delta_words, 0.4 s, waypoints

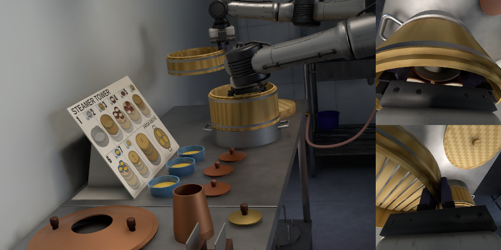R 102 304 2025, 0 100 0, 100 0 -1, 13. L 146 434 1682, 0 100 0, -97 0 -24, 94. Base. Camera 557, -3 27 96, 99 13 0

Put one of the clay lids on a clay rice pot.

R left 1 up 1 away 1 tipleft 1 close 13 L left 3 up 78 near 5 tipaway 0 close 44 B500500500
